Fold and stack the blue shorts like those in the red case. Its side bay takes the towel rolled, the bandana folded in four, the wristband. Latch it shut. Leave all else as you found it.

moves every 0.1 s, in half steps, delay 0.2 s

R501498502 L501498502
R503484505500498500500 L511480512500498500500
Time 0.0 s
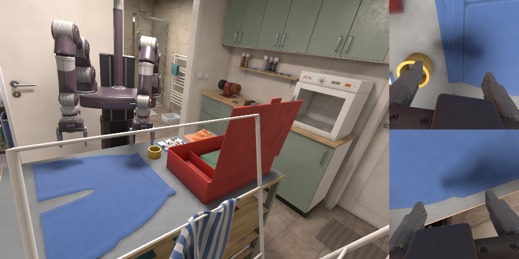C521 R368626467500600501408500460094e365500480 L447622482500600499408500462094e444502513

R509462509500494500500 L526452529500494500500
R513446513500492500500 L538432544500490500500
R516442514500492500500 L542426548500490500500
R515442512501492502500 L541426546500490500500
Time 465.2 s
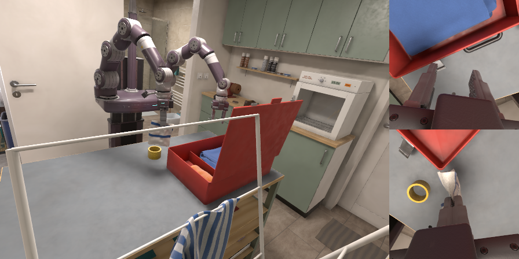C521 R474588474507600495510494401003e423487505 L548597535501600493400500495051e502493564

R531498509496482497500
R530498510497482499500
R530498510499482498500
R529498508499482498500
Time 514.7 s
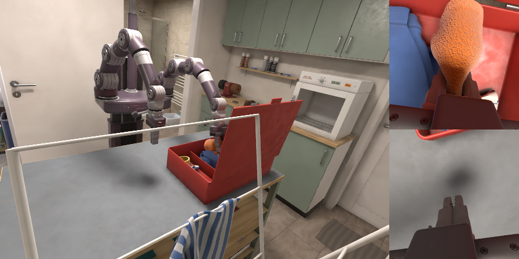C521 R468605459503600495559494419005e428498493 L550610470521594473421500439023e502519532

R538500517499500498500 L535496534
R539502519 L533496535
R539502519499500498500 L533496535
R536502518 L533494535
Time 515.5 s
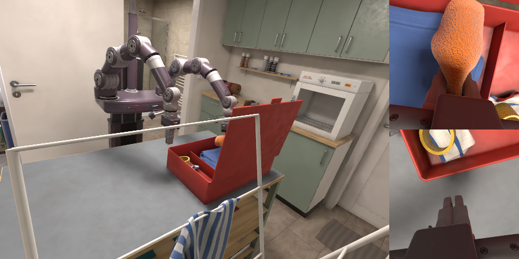C521 R484607466504600494559493419005e437504497 L566609483521594473421500439023e510519539

R535506516 L527496527
R535504516 L524496526
R534506514499500498500 L522496525498498501500
R531508513 L520496521
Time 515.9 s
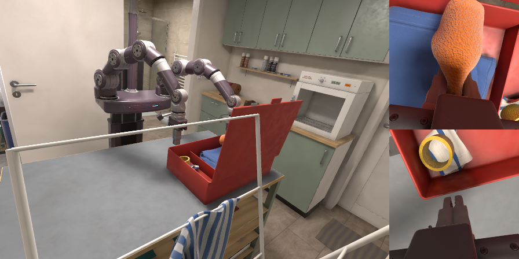C521 R493608469504600493558492419005e441508499 L573609489521594474421501439023e513520543

R530514512499500498500 L519496520
R530518510 L515496517
R527520509499500498500 L507498510
R525522510
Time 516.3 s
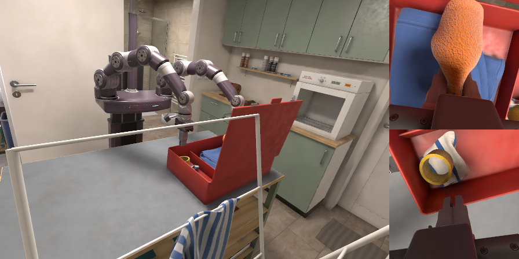C521 R501610472505600493558491419005e446513500 L578609494521594473421500438023e516521545

R522524509
R521524507499500498500
R521524505
R519524506
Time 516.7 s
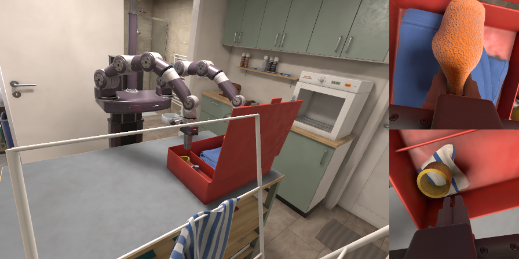C521 R507616473505600493558491419005e450519501 L579609495521594473422500438023e517521546

R516522505499500498500
R513518504
R506510504499500498500
hold
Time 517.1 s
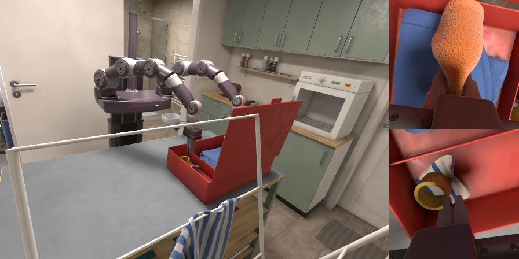C521 R512621475505600492558490419005e454526501 L579609495521594473422500438023e517521546

hold
hold
L498496501
hold
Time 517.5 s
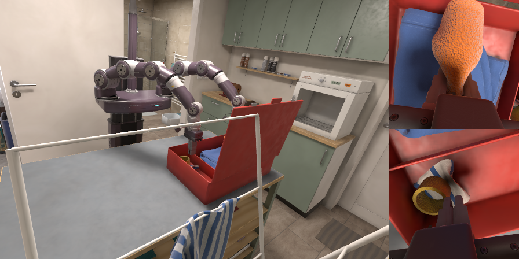C521 R513623475506599492558490419005e454528501 L579609495521594473422500438023e517521546

R495498498
hold
hold
hold
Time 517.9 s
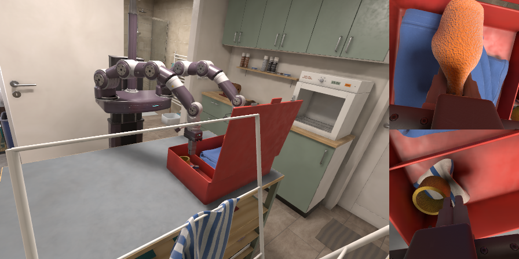C521 R512623475506599492558490419005e454528501 L579609495521594473422500438023e517521546

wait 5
R499500507502500499500
R502504513504500498500
R503508514504500498500
R503508514506498499500
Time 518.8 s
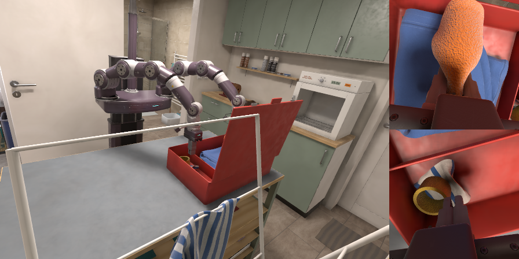C521 R513623475506600492558490419005e454528501 L579609495521594473422500438023e517521546

R504510516506498499500
R504512516506500499500
R505514518506500499500
R505514518506500499500
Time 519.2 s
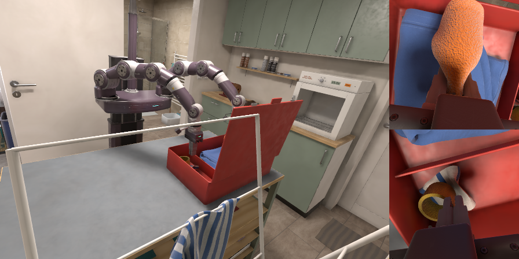C521 R514625479507600496559493419005e455530502 L579609495521594473422500438023e517521546

R504516516
R502520513504500500500
R501522511506500499500
R501522511504500500500
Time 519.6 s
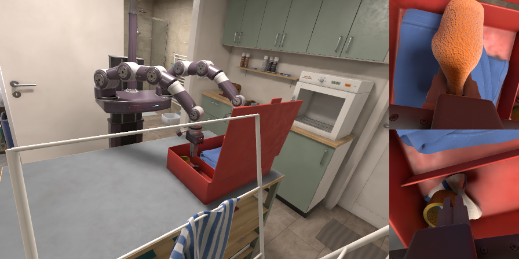C521 R516629482507600500559496419005e456533502 L579609495521594473422500438023e517521546

R502524508503500501500
R500528509504500503500
R499528507
R500528504503500501500
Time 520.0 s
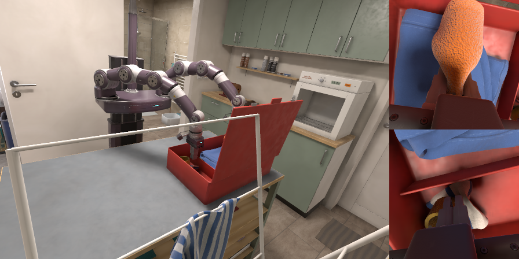C521 R517635484506600503559499419005e458539502 L579609495521594473422500438023e517521546

R499528503
R498526501
R504520494
R507516487499500498500
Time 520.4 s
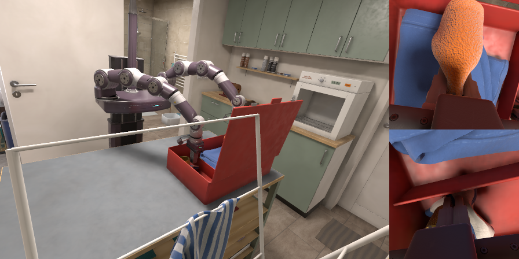C521 R517641485505600505559501419005e459546502 L579609495521594473422500438023e517521546

R508514485498500496500
R508514485496500497500
R507512487496500497500
R505510488496500497500
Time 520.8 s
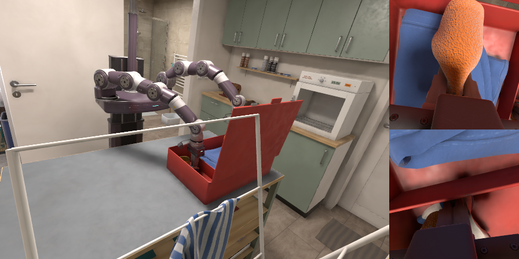C521 R519645482506600504559500419005e459553501 L579609495521594473422500438023e517521546

R504506491496500497497
R503506492496500497500
R500504496498500496500
R496500497499500498507
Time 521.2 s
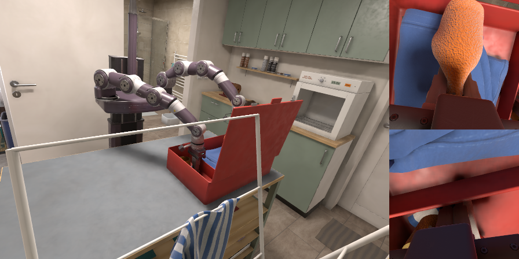C521 R521648480507600502559498419000e459560501 L579609495521594473422500438023e517521546

R496484500
R494470501498500501500
R492470497
R488478495498500501500
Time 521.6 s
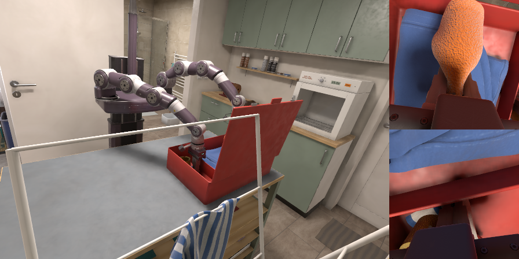C521 R521647479507600501559497419004e458559501 L579609495521594473422500438023e517521546

R483486488496500502500
R478490482496500502500
R478494482
R480496483497500499500
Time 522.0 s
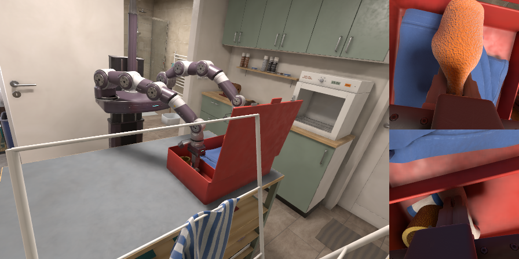C521 R519643477506600499559496419004e458553500 L579609495521594473422500438023e517521546

R485504488
R491514491
R495524494
R496530496
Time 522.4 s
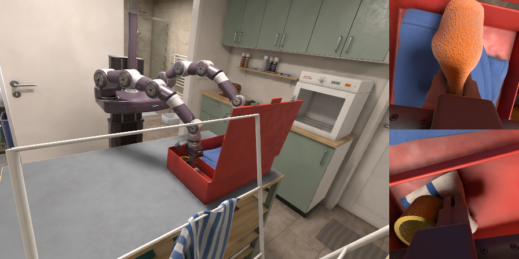C521 R516644474506600498559494419004e457549498 L579609495521594473422500438023e517521546

R496520497
R496504497
R497486499498500501500
R495472498
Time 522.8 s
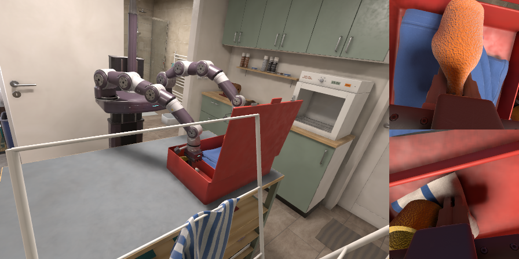C521 R516648473506600498559495419004e457555498 L579609495521594473422500438023e517521546

R492470497496500500500
R490476494496500500500
R485482488496500502500
R478488479495502503500
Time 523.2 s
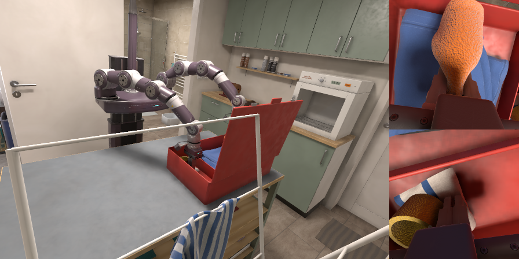C521 R515644472506600496559493420004e457551498 L579609495521594473422500438023e517521546

R478492479
R481496480496500502500
R487504487496500502500
R493514490496500502500
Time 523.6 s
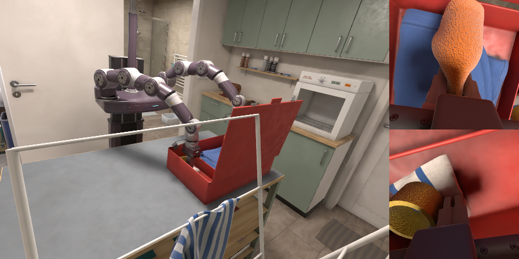C521 R512642468504600493558492419004e456546497 L579609495521594473422500438023e517521546

R496526493
R496532496499500503500
R496522497
hold
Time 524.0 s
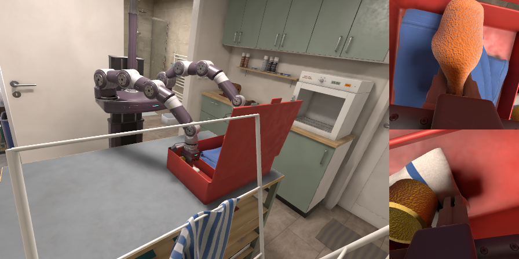C521 R511646466503600491559491420004e456550496 L579609495521594473422500438023e517521546

R496486502
R496474502501500497500
R499464503
R499458503501500497500
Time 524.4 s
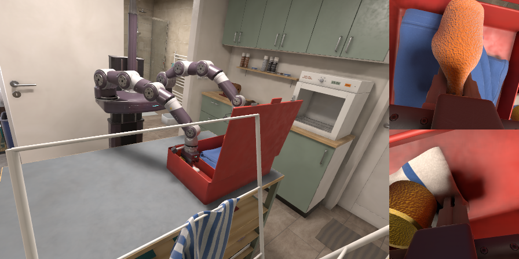C521 R511647466502600491559491420004e456553496 L579609495521594473422500438023e517521546

R497454504
R497452504502500499500
R499452507501500497500
R499452507
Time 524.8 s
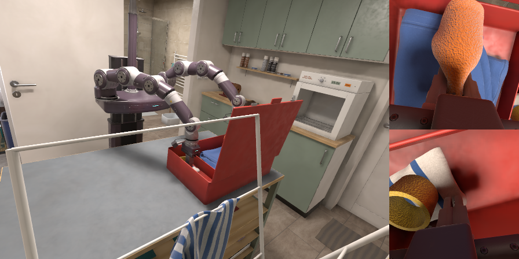C521 R511638466504600491559491419004e456544496 L579609495521594473422500438023e517521546

R496454511499500498500
R497458513498500496500
R498464510
R497470508499500498500
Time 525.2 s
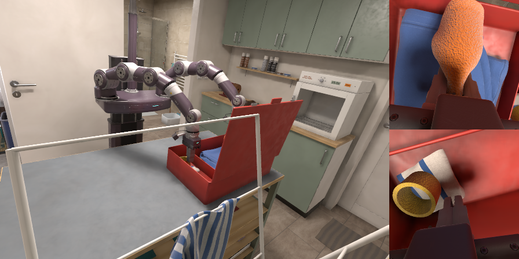C521 R512629468506599491558489419004e454535497 L579609495521594473422500438023e517521546

R496482506
hold
hold
R497498499
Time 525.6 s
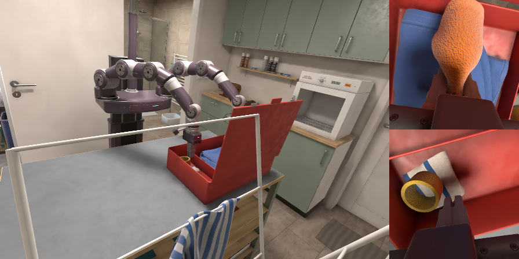C521 R512624470507599490558488420004e453529499 L579609495521594473422500438023e517521546

R496496500
R494486501504504496500
R489474501509508491500
R487468502507508492500
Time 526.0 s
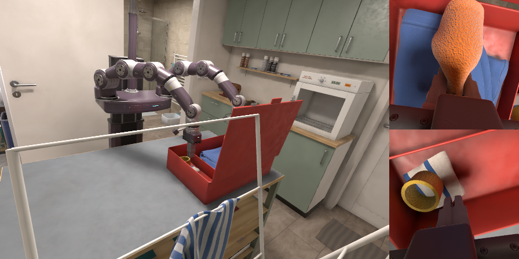C521 R512624470508599491558488419004e453529499 L579609495521594473422500438023e517521546

R486466503504508496500
R486466503502510499500
R486466503502512499500
R483466502502514499500
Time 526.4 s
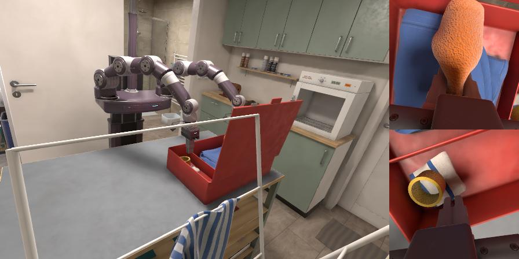C521 R510617470512599494552489415004e450522498 L579609495521594473422500438023e517521546

R480468501502514499500
R476472501501514497500
R476478501501514497500 L495498498
R474482502501516497500 L488498495
